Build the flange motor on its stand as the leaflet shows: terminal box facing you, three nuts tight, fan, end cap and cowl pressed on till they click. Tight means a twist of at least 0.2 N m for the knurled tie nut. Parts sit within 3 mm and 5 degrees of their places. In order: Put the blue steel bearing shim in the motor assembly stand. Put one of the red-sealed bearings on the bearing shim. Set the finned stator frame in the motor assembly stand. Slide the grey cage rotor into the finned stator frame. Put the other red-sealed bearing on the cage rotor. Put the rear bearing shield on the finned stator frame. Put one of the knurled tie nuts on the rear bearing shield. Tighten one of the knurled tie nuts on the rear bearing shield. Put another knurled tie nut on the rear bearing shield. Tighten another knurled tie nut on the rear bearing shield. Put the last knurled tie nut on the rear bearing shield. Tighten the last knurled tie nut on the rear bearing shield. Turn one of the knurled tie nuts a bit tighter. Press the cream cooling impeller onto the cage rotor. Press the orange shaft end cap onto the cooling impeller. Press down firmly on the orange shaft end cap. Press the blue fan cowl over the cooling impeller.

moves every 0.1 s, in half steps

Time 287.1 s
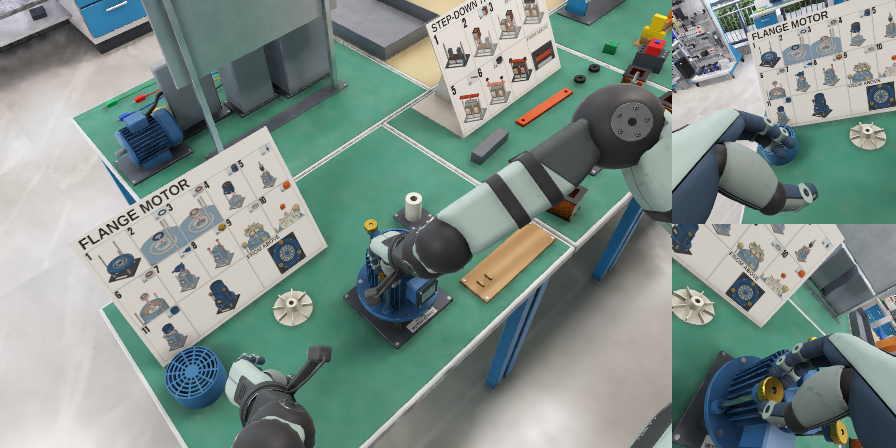C550 R502675371500600500460499592021t510522605i520556605m505554605r492535549e566592359 L459666325521586546591500458038t513486604i520435606m505435606r492466556e461609228

Ri500502500m500501500
Rt502501499i500502500m500502500
Rt501500499i500503500m500503500
R500500498500492500500t501500499i500502500e503508510
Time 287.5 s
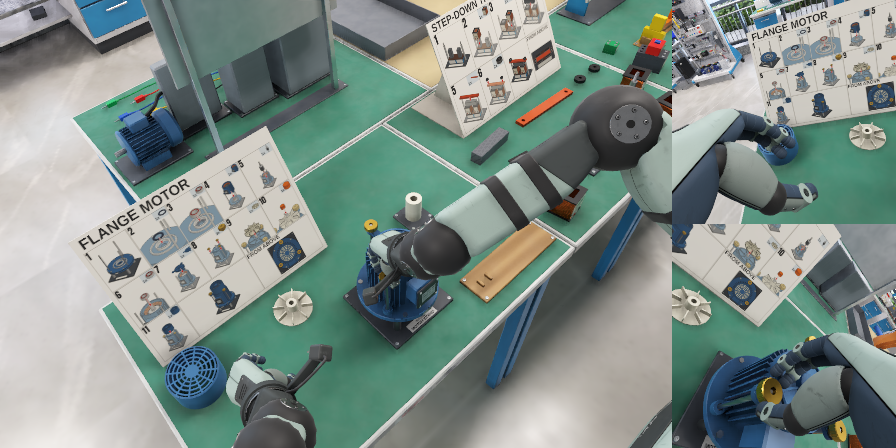C550 R502675370500600501461499592025t511520604i520558605m505557605r492535549e565592358 L459666325521586546591500458038t513486604i520435606m505435606r492466556e461609228

R502500500498456498500t501500500i500500501
R504500501498416498500t501500500i500499500
R507498503500394500500
R507498503500388502500
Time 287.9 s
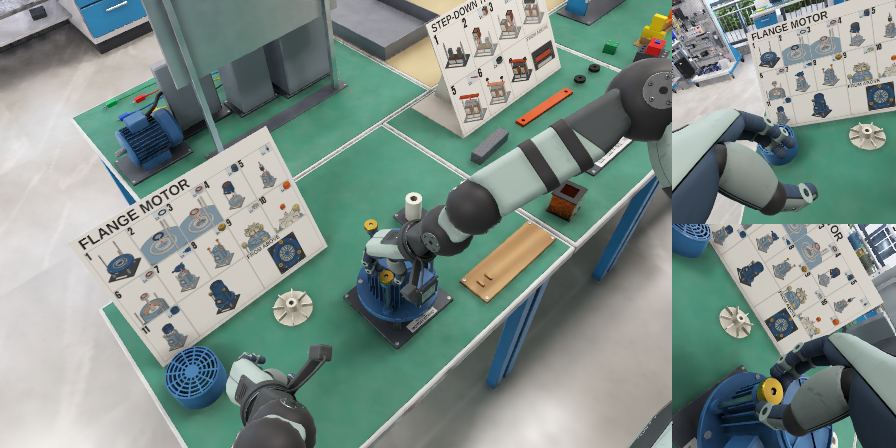C550 R502675370501600500421500562025t512520604i520558605m505557605r492535549e578592368 L459666326521586546591500458038t513486604i520435606m505435606r492466556e461609228

R504498501500388500500t500501500e579530556
R502500500500388500500i500501500m500501500r500500502
R500500498498386500500t500500501r500499504
R502498498498386500500t500499500m500501500r500499504
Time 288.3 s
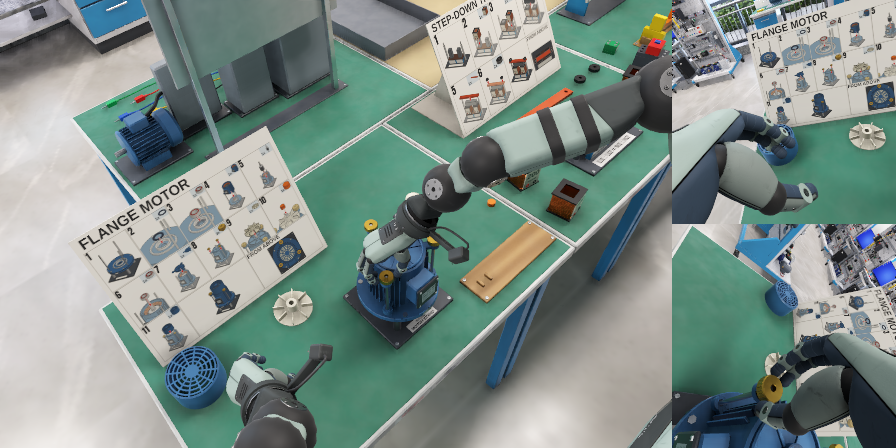C550 R502675371501600501403501475026t512520605i520559605m505558605r492534552e589597377 L460666326521586546591500458038t513486604i520435606m505435606r492466556e461609228

R504498499500388500500r500499504
R504500499500388500500
R502500498498388500500
R502500498498388500500
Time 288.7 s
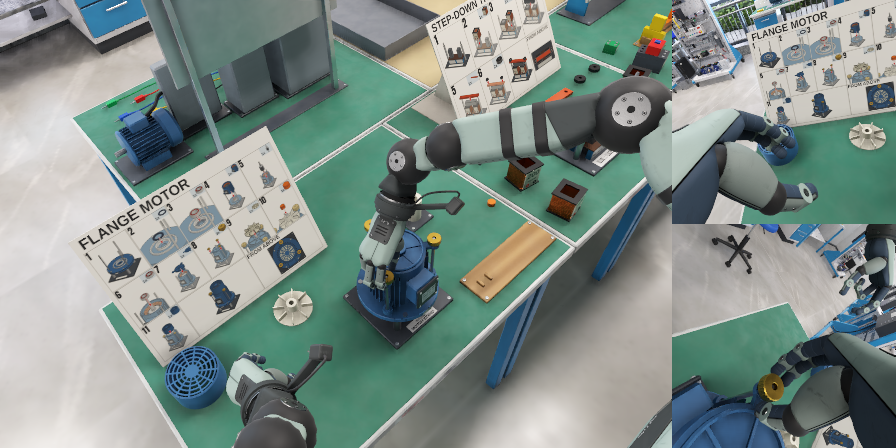C550 R502675371500600500452500412027t512519604i520559605m505559605r492533555e578601373 L460666326521586546591500458038t513486604i520435606m505435606r492466556e461609228

R504498497500388500500
R506496497502396500500t500501500m500499500
R506496497500426498500t500504500i500501500m500496500
R506498497500466498500
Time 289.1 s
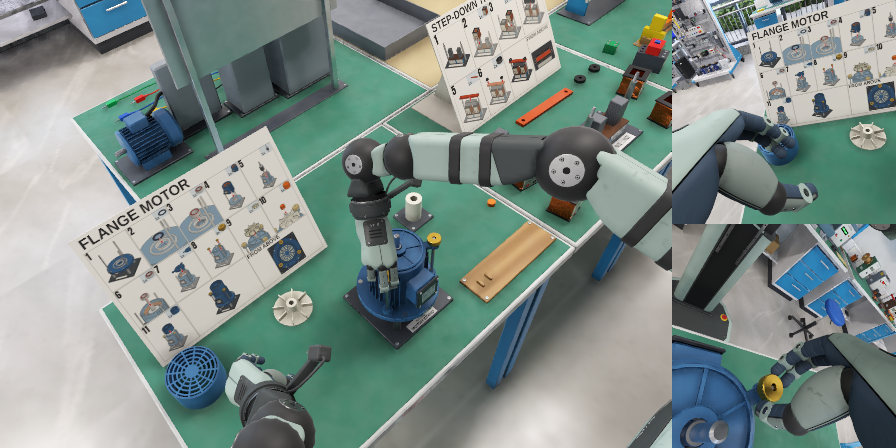C550 R501675371500600500513500401024t512521604i520559605m505557605r492533555e561610363 L459666325521586546591500458038t513486604i520435606m505435606r492466556e461609228

R506500499500530500500t500504500m500496500
R506500501500582500500t500501500i500501500m501500500
R507498503500608502500t501503499i500498500m500499499
R506498501500614502500t501508498i499496499m500496498r500501498e595468555
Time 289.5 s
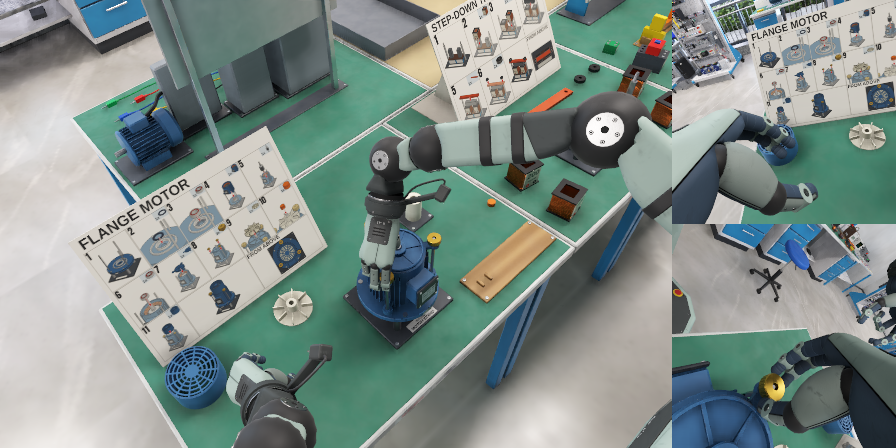C550 R502675371500600501458501409021t512524604i520559605m505556605r492533555e571603369 L460666326521586546591500458038t513486604i520435606m505435606r492466556e461609228

R504496499498614502500t501512497i499494499m499493498r500500497
R504496499498612500500m500494498
R504496497500612500500t502511497i500495499m500494498r500500498
R502496498500612502500i500494499m500494498r500500498
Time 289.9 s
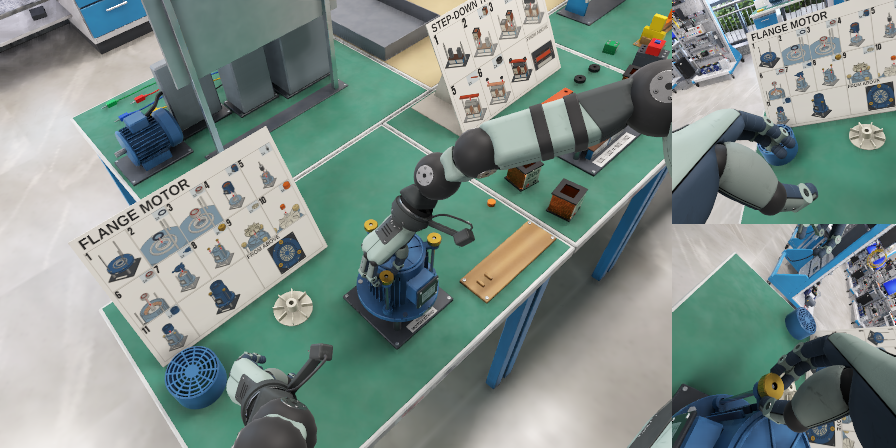C550 R502675371501600501405501468018t512525604i520557605m505555605r492534552e588599377 L460666326521586546591500458038t513486604i520435606m505435606r492466556e461609228

R502496498500612502500t502512497r500500498
R502496498500612502500m500494498r500500498e477482483
R499498496500610500500
R498496498500610500500t503512496r500501498
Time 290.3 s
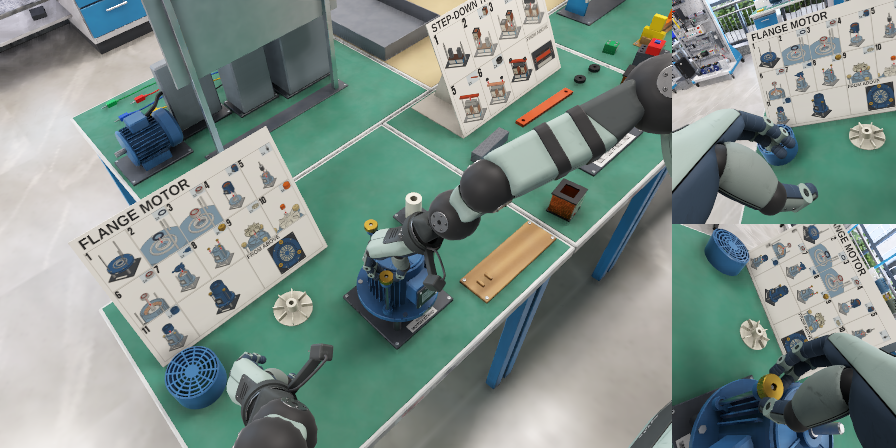C550 R502675371501600499412501547017t511525604i520556605m505554605r492534550e585595374 L460666326521586546591500458038t513486604i520435606m505435606r492466556e461609228

R498496498502610502500
R498496498502606502500t503510497i499497499m500496499
R498496498502576502500t501504499i500499500m500499500r500500501
Rt501501500i500501500m500501500r500499501e463500465
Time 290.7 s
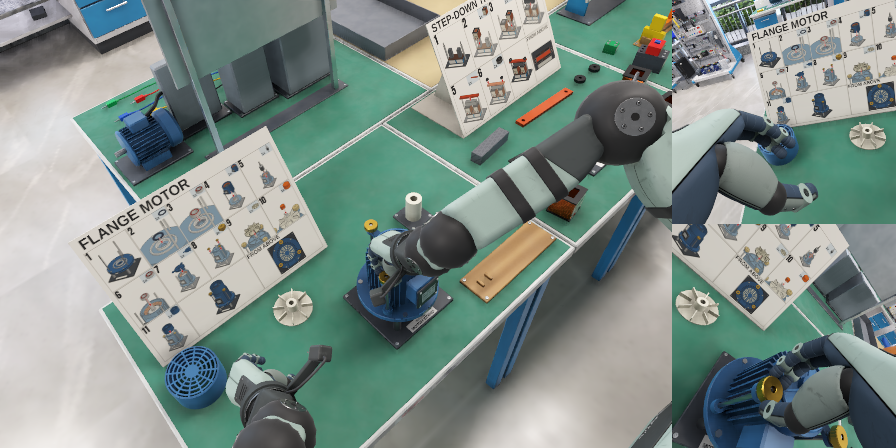C550 R502675371500600501456499590019t509523604i520555605m505554605r492534549e568593361 L459666325521586546591500458038t513486604i520435606m505435606r492466556e461609228

R500498500500472500500t501501500i500502500m500501500
R502498500500422498500t502501500i500503500m500502500
R504498501500396498500t502501500
R505498503500390500500t501500499i500502500m500502499
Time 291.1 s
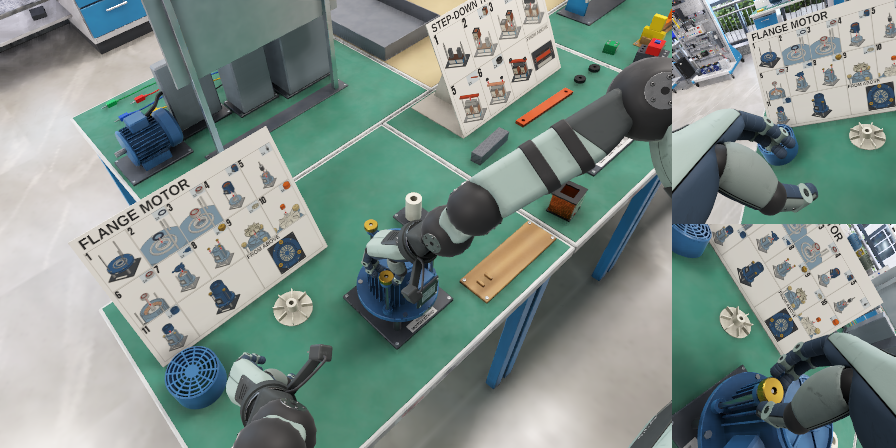C550 R502675370501600501416500554023t511521605i520558605m505556605r492534549e578591368 L460666326521586546591500458038t513486604i520435606m505435606r492466556e461609228

R504498501498388500500
R502500500500386500500i500499500m500501500
R502500500500386500500
R502500500500386500500t500499501m500501501r500500502
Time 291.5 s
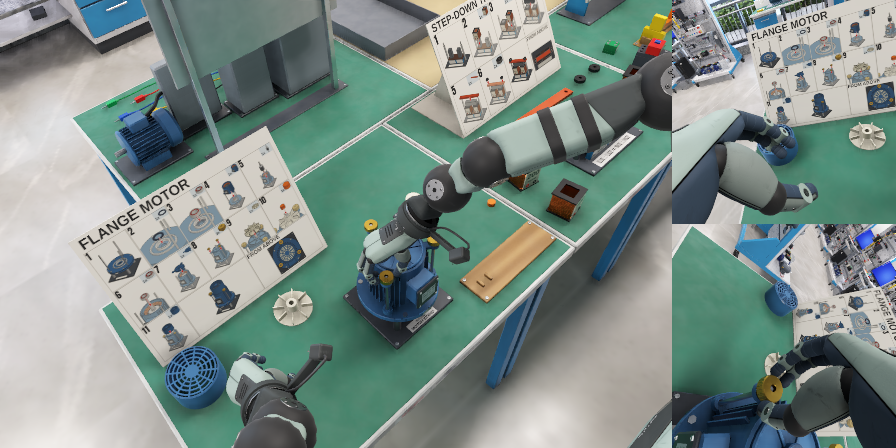C550 R502675371501600501403501475023t511521604i520558605m505557605r492534549e589596376 L460666326521586546591500458038t513486604i520435606m505435606r492466556e461609228

R502500500500388500500t501499501i500500501r500500503
R502500500500388500500m500501500r500500503
R502498500498388500500t501499500i500501500m500501500r500500503
R504498497500388500500
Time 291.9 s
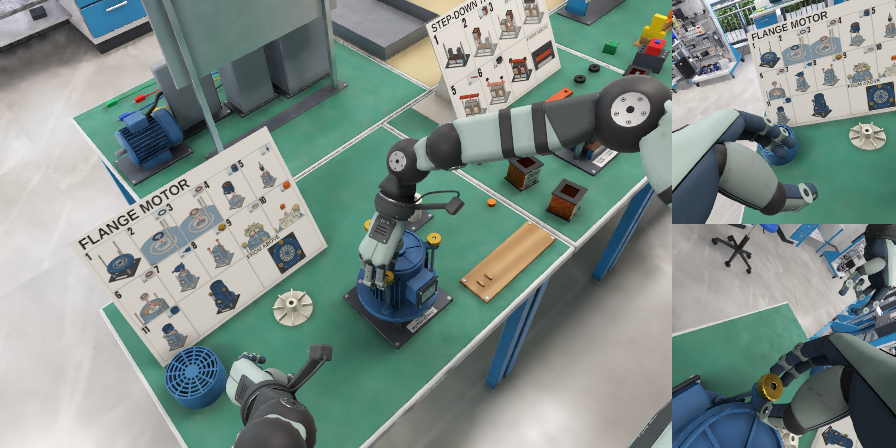C550 R502675371500600500452500412026t512520604i520559605m505558605r492534553e577600373 L460666326521586546591500458038t513486604i520435606m505435606r492466556e461609228

R506498497500388498500
R506498497500396498500t501502500m500499500r500500502
R503498495500426498500t501505500i500501500m500496500
R506498497500460500500
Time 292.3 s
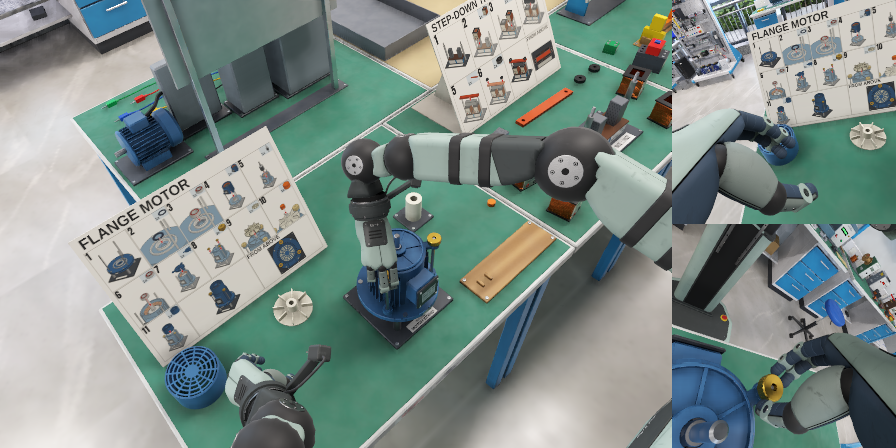C550 R501675371500600500510500401024t512521604i520559605m505557605r492533555e561610363 L459666325521586546591500458038t513486604i520435606m505435606r492466556e461609228

R508498499500484500500t500502500m500498500
Rt500503499i500498500
Rt501507499i499496500m500497499r500500498
hold
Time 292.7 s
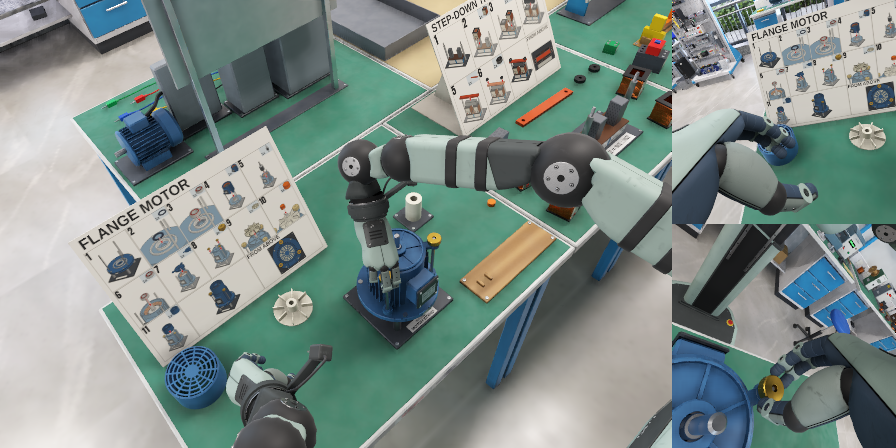C550 R502675371500600500518500402020t512524604i520558605m505556605r492534554e559612362 L460666326521586546591500458038t513486604i520435606m505435606r492466556e461609228

R504498499500508500500t501509498i499496499m500495498r500500497
R504500499500546500500t502514495i500494498m500493497
R504500501500586502500r500500498
R506498501500608502500t502515495i499492498m499491497r500500498
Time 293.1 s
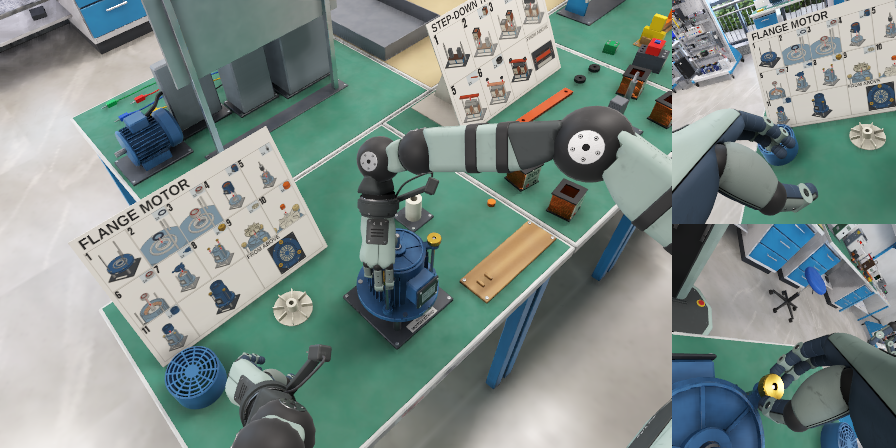C550 R502675371500600501477501403018t512526604i520557605m506555605r492534552e566606367 L459666326521586546591500458038t513486604i520435606m505435606r492466556e461609228

R506498499500612500500t502517494i499491498m499490496r500500498e592462550
R504498499498612500500t503519494i498490498m499489496r500500498
R504498499500610502500t503522492i498489497m500489496r500500498
R502498500500612502500r500501498
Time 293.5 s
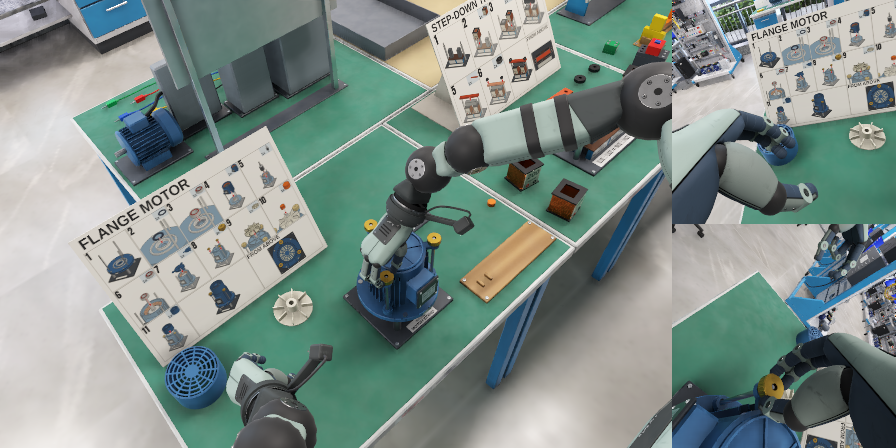C550 R502675371500600501413501450017t512526604i520557605m505554605r492534549e585599376 L460666326521586546591500458038t513486604i520435606m505435606r492466556e461609228

R502498498500612502500i499489497r500501498
R500498498500610502500
R500498498500610500500
R500498498500610500500r500501499e447480465
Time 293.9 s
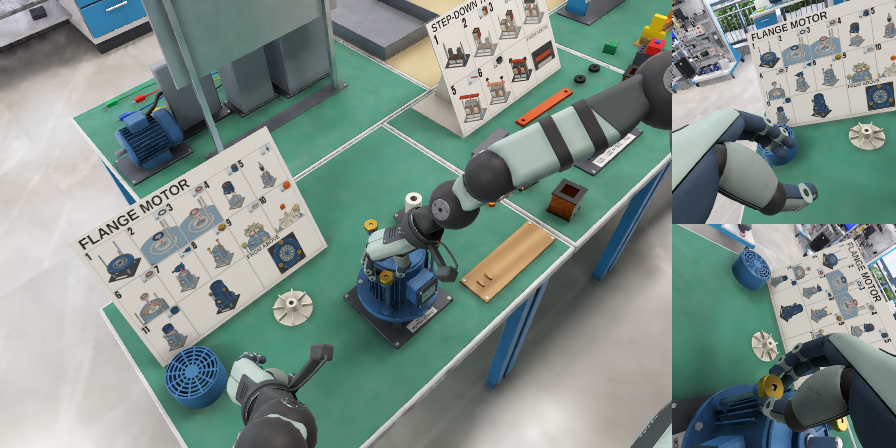C550 R502675370501600500402501519017t512525604i520556605m505554605r492535548e587594374 L460666326521586546591500458038t513486604i520435606m505435606r492466556e461609228

R498498498500610502500
R498498500500610502500
R498496500502606502500t503517494i499493498m499492497r500501500
R498496500502578500500t501506498i500498499m500497499r500500501
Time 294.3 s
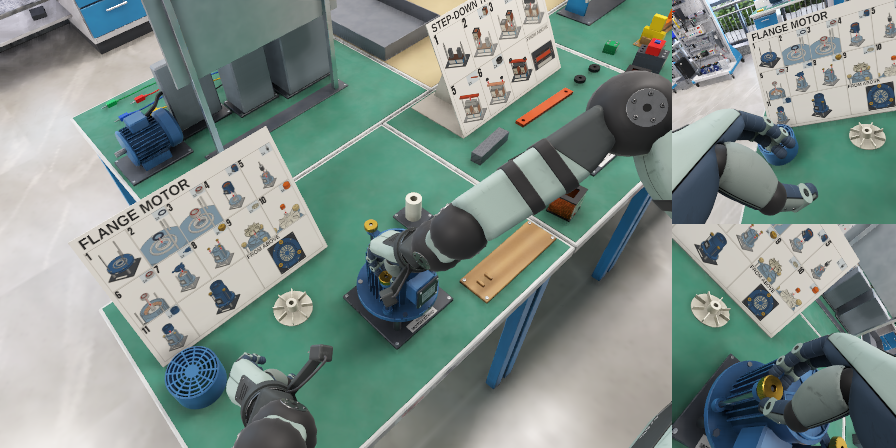C550 R502675370500600500444500583017t511525604i520555605m505554605r492536547e570591362 L460666325521586546591500458038t513486604i520435606m505435606r492466556e461609228

Rt501500500i500501500m500501500r500499500
R500498502500472500500i500502500r500499500
R502498502500420500500t502501500m500501500
R505500503500396500500t501501500i500502501m500501500e593508574
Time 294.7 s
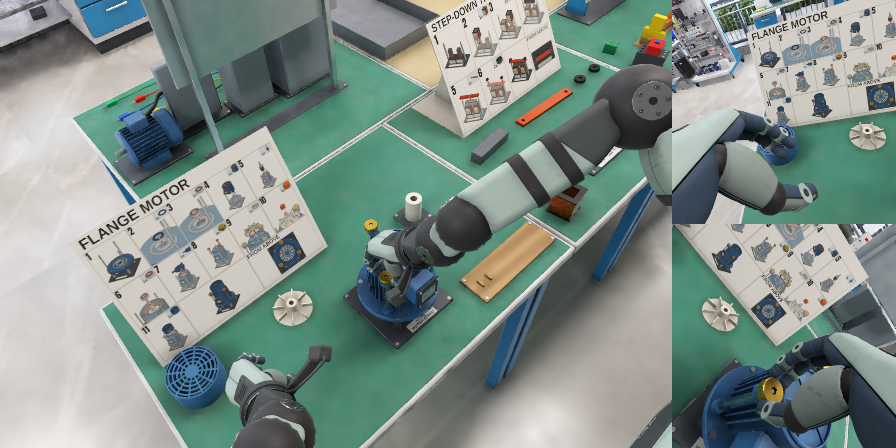C550 R502675370501600501428500569022t512522605i520557605m505555605r492535547e573591364 L460666325521586546591500458038t513486604i520435606m505435606r492466556e461609228

R505500503500390500500t500500499i500503500m500503499
R502500502500388500500i500502500m500503500
R500498500500386500500i500500499
R498498498498386500500t500498500i500499500r500499503
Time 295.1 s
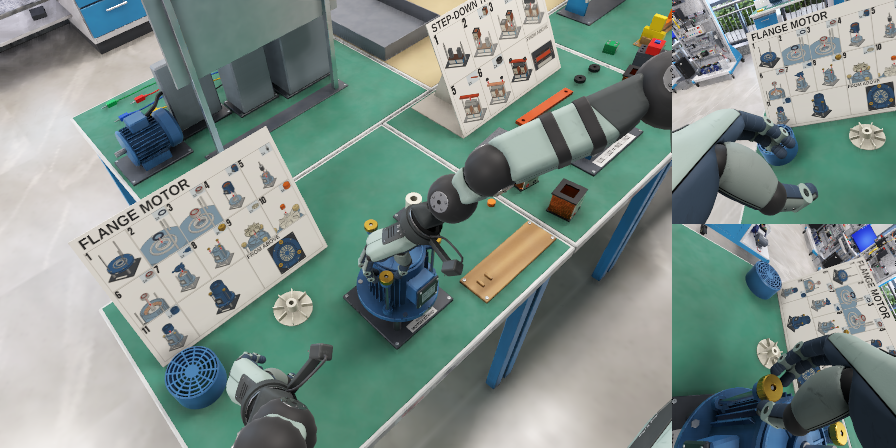C550 R502675371501600501400501496024t512521604i520558605m505558605r492535547e589595375 L460666326521586546591500458038t513486604i520435606m505435606r492466556e461609228

R500498500498386500500i500500501r500499505
R502500500500386500500t501498501
R502500500500388502500r500500505
R502500500500388500500m500501500
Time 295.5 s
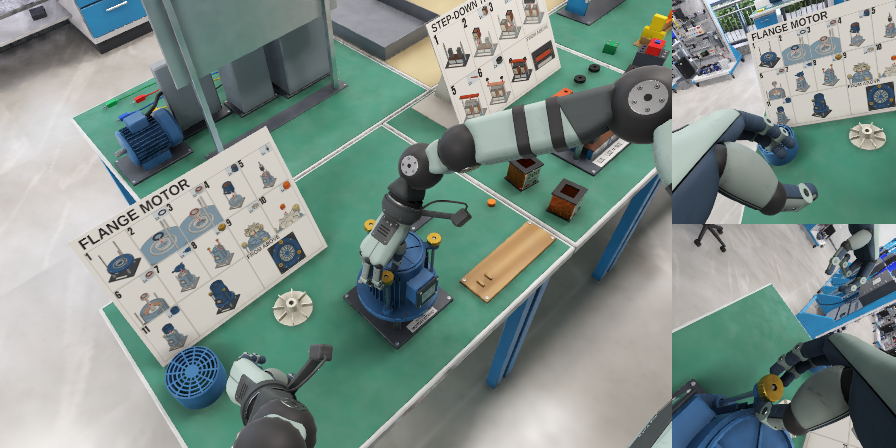C550 R502675371500600501435500424027t512519605i520559606m505558605r492534553e582599374 L460666326521586546591500458038t513486604i520435606m505435606r492466556e461609228

R502498498500388500500
R504500497500388500500r500500501
R504498497500394498500t500503500i499498500m500498500r500500501
R506498497500426498500t500506500m500495500
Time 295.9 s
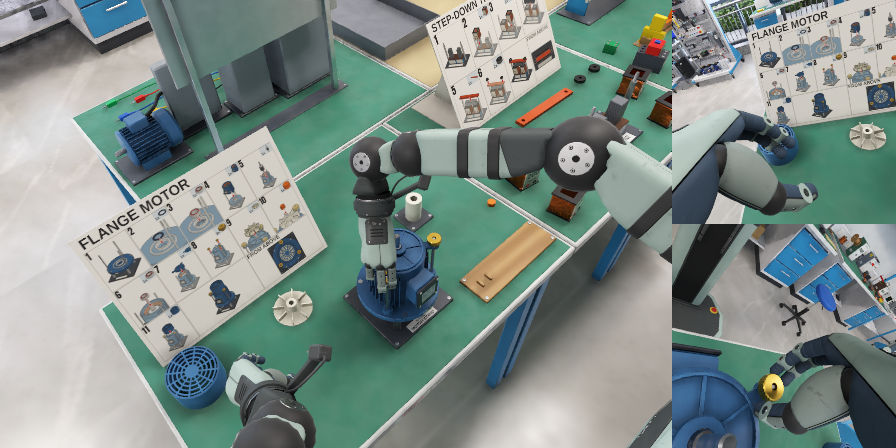C550 R502675371500600500499500400027t513520605i520559606m505559605r492534555e563608365 L459666325521586546591500458038t513486604i520435606m505435606r492466556e461609228

R506498497500468498500
R506498501500530500500t500505500m500495500
R506500501500582500500t500504499i500496499m500498499
R508498501500608502500t501513496i499491498m500495498r500500498
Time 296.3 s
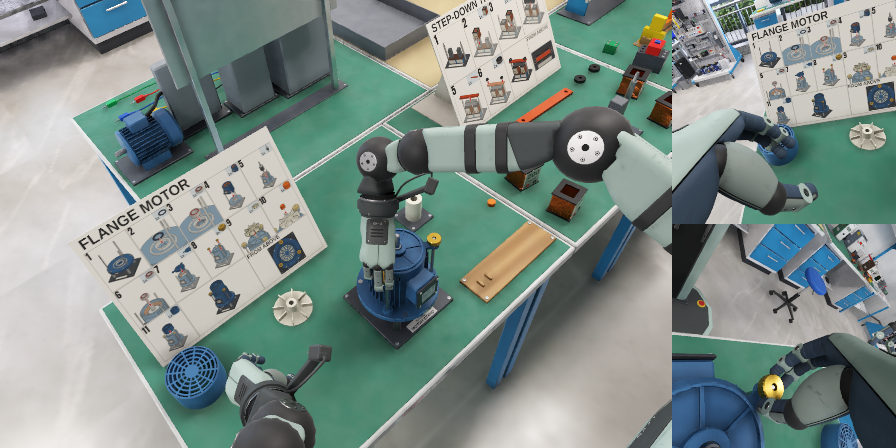C550 R502675371500600500477501403020t512524605i520557606m505556605r492534555e566606367 L459666326521586546591500458038t513486604i520435606m505435606r492466556e461609228

R506498501500612502500t503521492i499487496m500491495e594464551
R504498499500612500500t505522491i498487496m499489495r500500497
R504498499500614500500t506523491i498486496m499488495
R502496500500614502500r500500498
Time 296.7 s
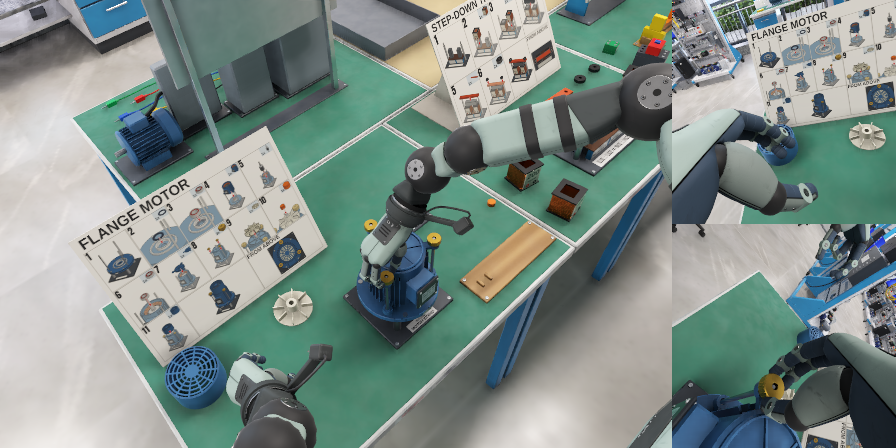C550 R502676371501600501413501450016t510526604i520556605m504554604r492534552e585599376 L460666326521586546591500458038t513486604i520435606m505435606r492466556e461609228

R502496498500612502500r500500498e538490511
R502496498500610502500r500500498
R502496498500610502500
R500496498500612502500t509523491m500491496r500500498
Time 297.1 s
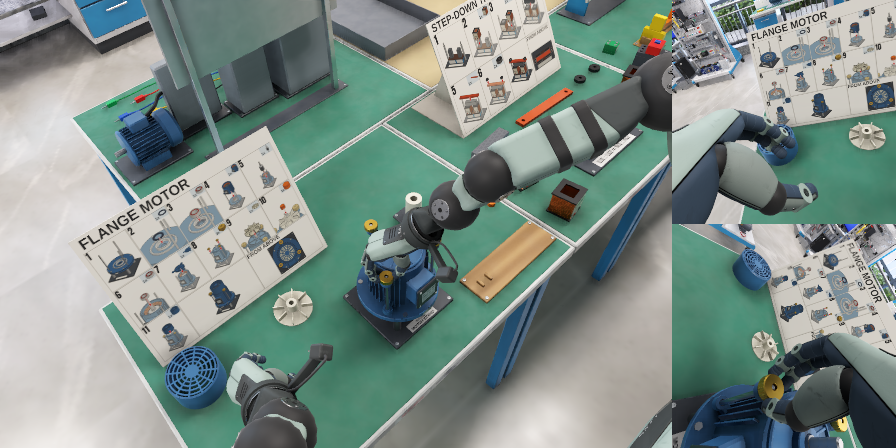C550 R502676370501600500404501528015t508526604i521555606m505553604r492534550e588595375 L460666326521586546591500458038t513486604i520435606m505435606r492466556e461609228

R500496498500612502500
R498496498500612502500
R497496496500606502500t509517494i498490497m500495498r500501499
R495496493500576502500t504505499i500497499m500502501r500501500
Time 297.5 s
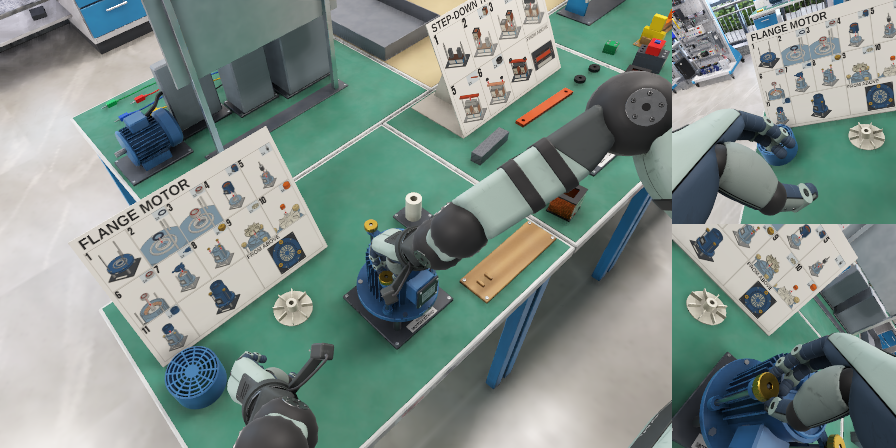C550 R503676371500600501451500587009t506529603i520554605m504547602r492535549e571592363 L460666326521586546591500458038t513486604i520435606m505435606r492466556e461609228

R493496493500540502500t501498501i501502500m500505502r500500501
R493496493500516500500t503497501m500505502
R497496494498506500500t504497501i500503500m500504501
Rt505499500m500503500
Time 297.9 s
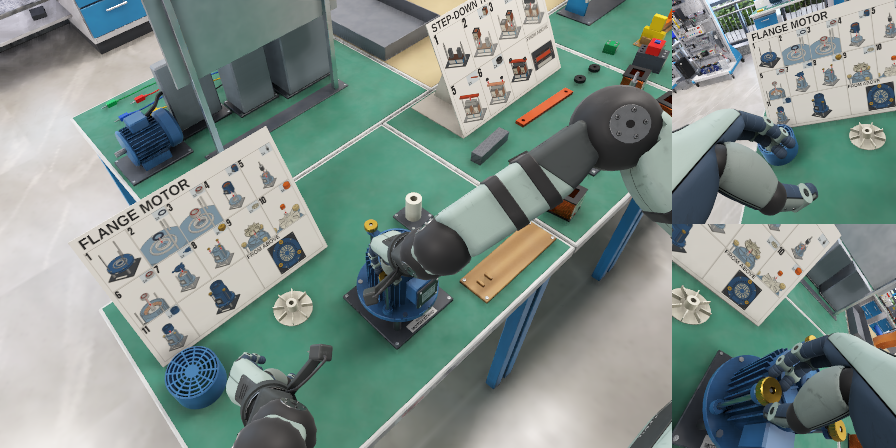C550 R502675371500600501461499592019t505523604i521556605m504553604r492534550e565592358 L460666325521586546591500458038t513486604i520435606m505435606r492466556e461609228

Rt504498500i500504500m500504500
Rt504500500i500501500m500501500
R502500500500486500500t503498500i500503500m500503500
R502500500500468500500t505496500m500504501r500499503e526502527
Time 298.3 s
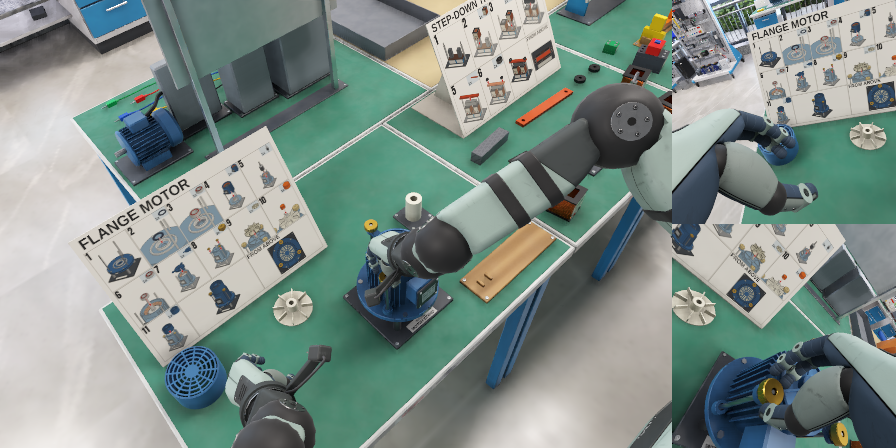C550 R502675370500600501455499589024t509521604i521559605m504556604r492534550e566592359 L459666325521586546591500458038t513486604i520435606m505435606r492466556e461609228

R504500501500444500500t506496500r500499504
R504500501498422500500m501502501r500500504
R504500501498408500500t501500500i499500500r500500503
R504498501500404500500m501501500
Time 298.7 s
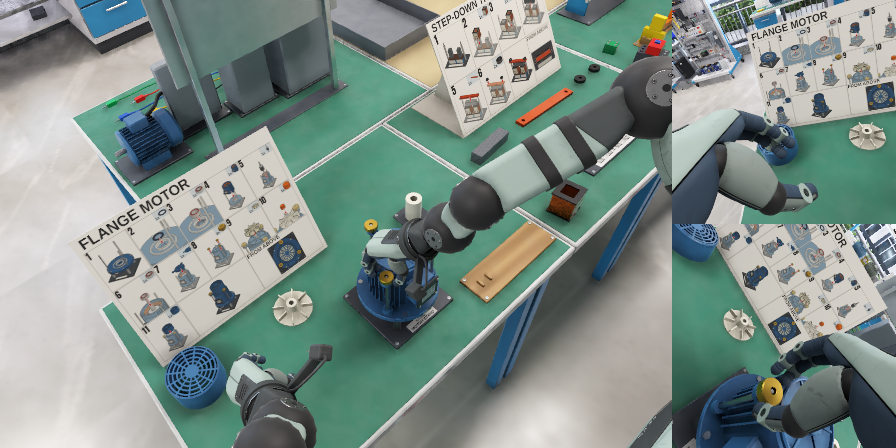C550 R502676371500600500414500550029t513518604i520560605m505559605r492534554e580592369 L460666326521586546591500458038t513486604i520435606m505435606r492466556e461609228

R504500499500402500500m500501500e565528547
R502500500498402500500
R502500500498404500500
R502500500498404502500
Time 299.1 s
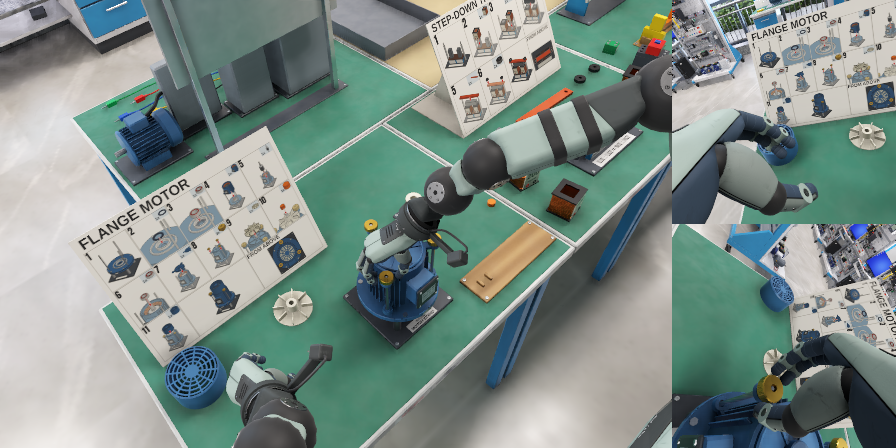C550 R502675371501600500402501482029t513518604i520560605m505560605r492533555e589597377 L460666326521586546591500458038t513486604i520435606m505435606r492466556e461609228

R502500500500418502500
R504500499500438500500
R504498499500464500500
hold
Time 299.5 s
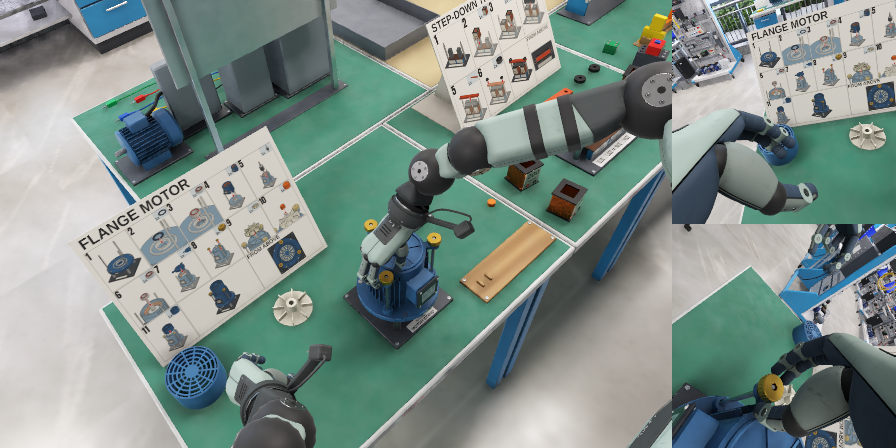C550 R502676371500600500415500447029t513518604i520560605m505560605r492533555e586599376 L459666326521586546591500458038t513486604i520435606m505435606r492466556e461609228

hold
hold
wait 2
R501500496500502500500
R503500493500506500500t500502500i500499500m500499500
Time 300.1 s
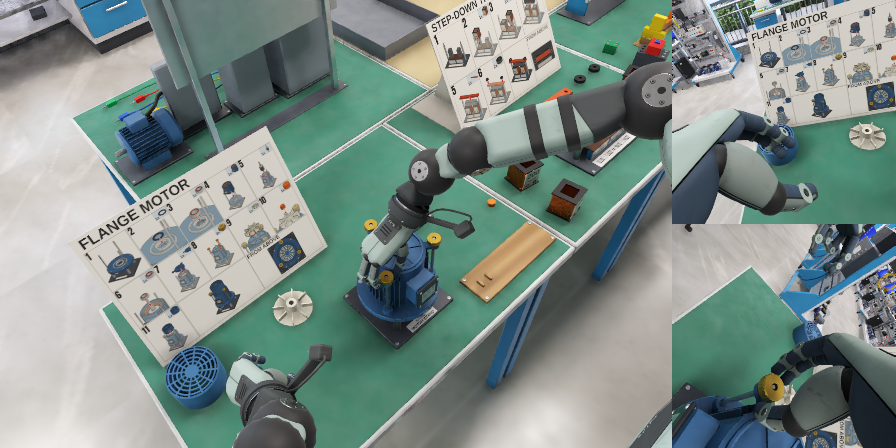C550 R502676370500600500415500447029t513518604i520560605m505560605r492533555e586599376 L460666326521586546591500458038t513486604i520435606m505435606r492466556e461609228

R503500493500508500500t501511498i500495499m500495499r500501499
R502498498500510500500t501521495i499490498m500490497r500500498
R502498500500512500500t499498500i500499500m500499500r500500501
R502496498500518500500t499497501
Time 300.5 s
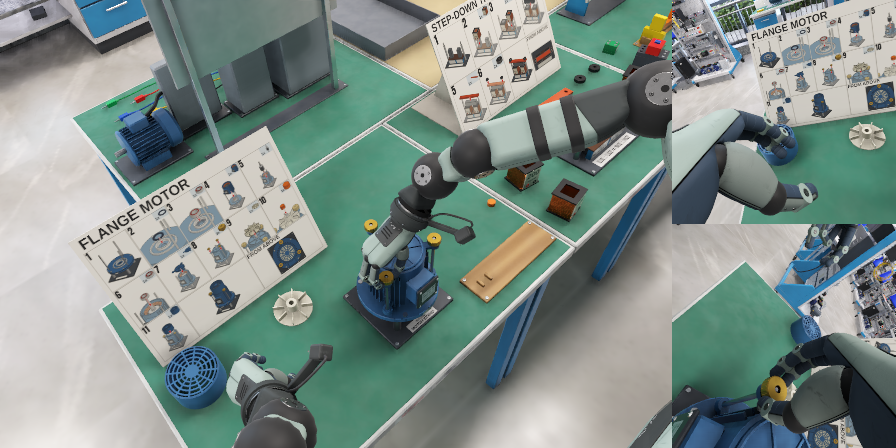C550 R502676370501600500412500453020t513524604i519556605m505556604r492534554e587599377 L460666326521586546591500458038t513486604i520435606m505435606r492466556e461609228

R500498498500534500500t500508498i500498499m500496499r500500501e513504506
R502498500500550500500t502520494i499491498m500491497r500500498
R504498499500558500500t503524491i499489497m499489496
R502498498500558502500t504525491i499490497m499489496r500500497
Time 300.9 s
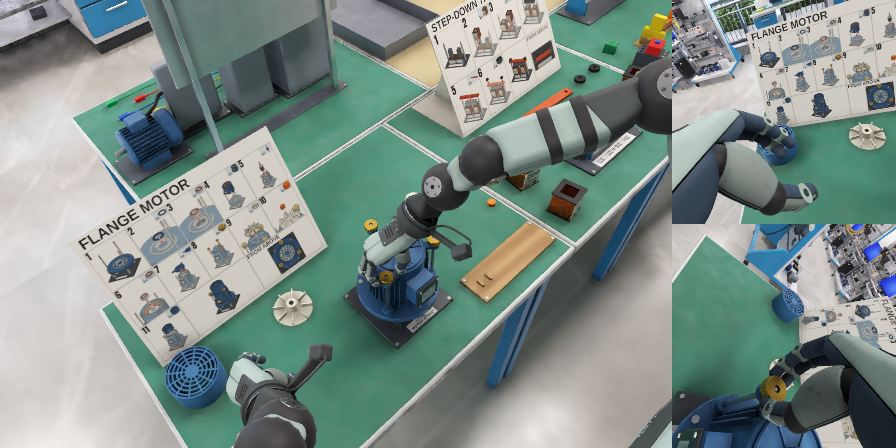C550 R502676370501600499401501484018t511525603i520555604m505555604r492534554e590598377 L460666326521586546591500458038t513486604i520435606m505435606r492466556e461609228

R500498498500558502500t505521492i499491497m499490496
R500496498500560500500t507523491i498490497m500489495r500500498
R500496500500560500500i498491497r500500498
R500496500500560500500t510523491r500500498
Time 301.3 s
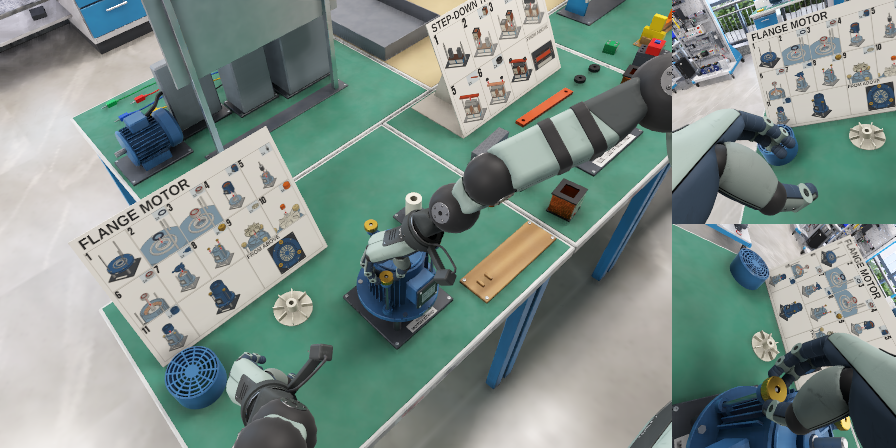C550 R502676370500600499404500526016t507525603i521553604m505555604r492534551e587595375 L460666326521586546591500458038t513486604i520435606m505435606r492466556e461609228

R502496500500560500500r500500498
R502498500502562500500
R502498500502562500500t511523491r500501498e445496465
R502496500500556500500
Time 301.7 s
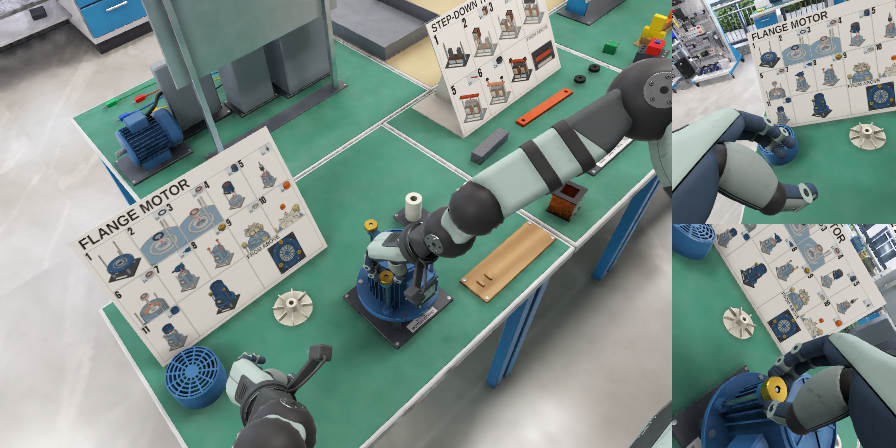C550 R502676370500600500424500565016t507526603i521553604m505555604r492534549e577593368 L459666325521586546591500458038t513486604i520435606m505435606r492466556e461609228

R502496500500536500500t513523491i497491497m499488495
R502496500500516500500
Rr500501499
hold
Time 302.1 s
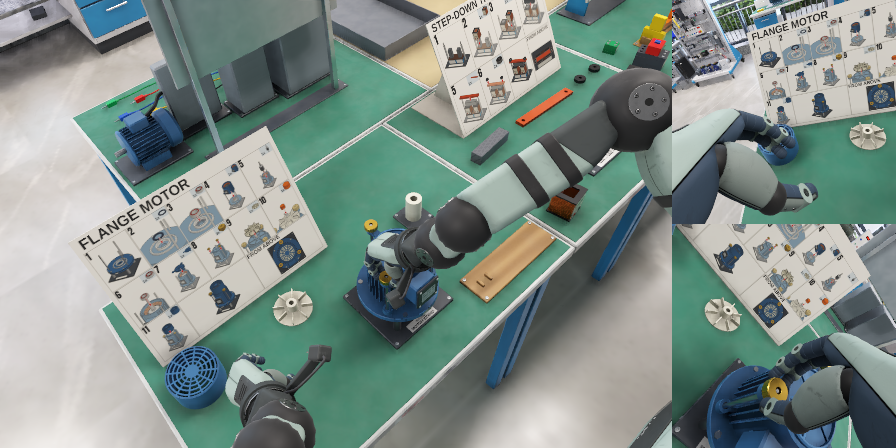C550 R502676369500600499435501576017t511525604i520553604m505556604r492535548e573592365 L459666325521586546591500458038t513486604i520435606m505435606r492466556e461609228

R504498501500500500500t507518494i499493498m500490497
R507498503500494500500t496504499i500498500m500497499
R508496503500486500500t493495501i501502500m500501500r500499501
R508494503500476500500t492495501i500502500
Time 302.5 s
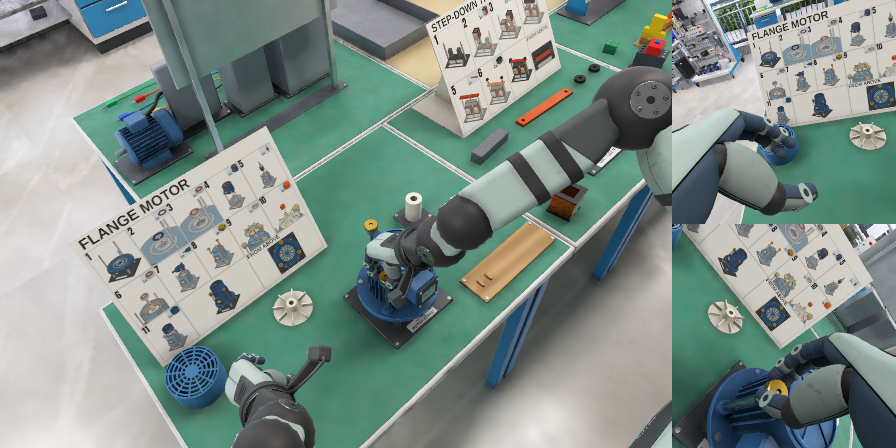C550 R501676369500600499432500573015t518527604i520553604m504557605r492535547e574592366 L459666325521586546591500458038t513486604i520435606m505435606r492466556e461609228

R507494503502464500500t492496500i500502500m500501500
R506496501500442500500i500502500m500501500
R504500499500424500500t497498499i500503500m500503500
R504500501500414500500m500502500e557526543
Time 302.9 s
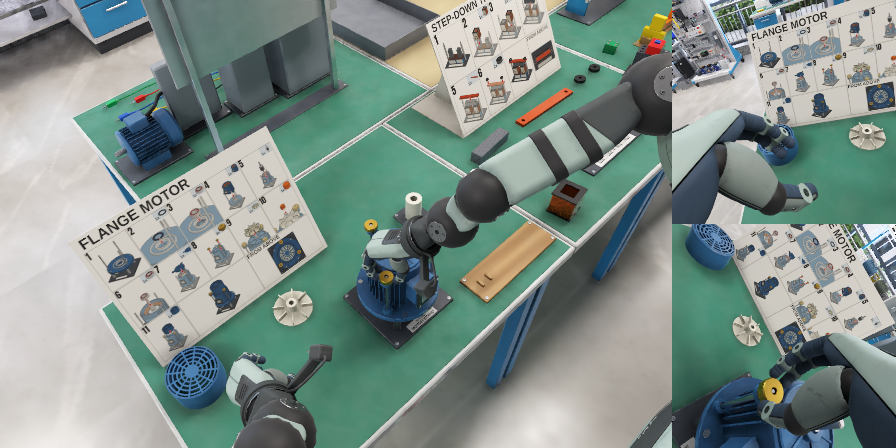C550 R502675370500600500409501542023t511522604i520556604m504558605r492535548e584593372 L460666326521586546591500458038t513486604i520435606m505435606r492466556e461609228

R502500500500412500500i500501500m500500499
R502500500498412500500t501498500m500499500r500500503
R502500500498412500500t502499501i500501501m501500501r500499505
R504498499498414502500t502499501m501501501
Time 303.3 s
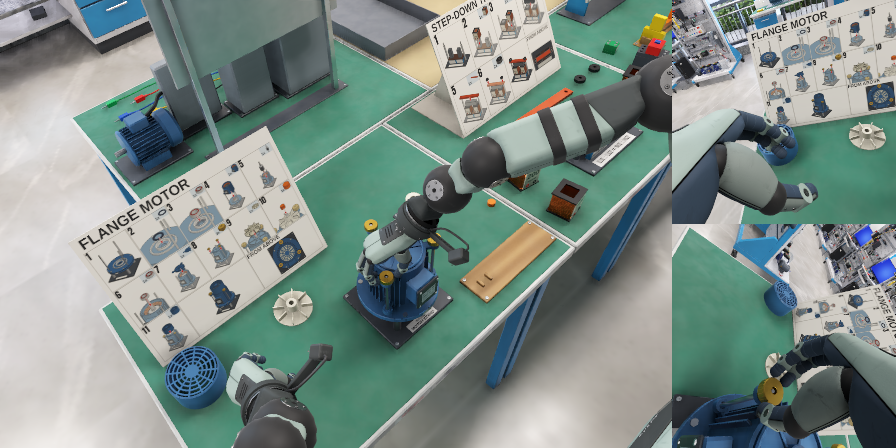C550 R502675370501600500402501479026t511520604i520558605m505559605r492534551e589598377 L460666326521586546591500458038t513486604i520435606m505435606r492466556e461609228

R504500497500422502500m501500501r500500505
R504502499500456502500t501503500i500499500m500498500r500500503
R502504500500492500500t500501500i500498500
R504502499500508500500t500504500i500495500m500495500
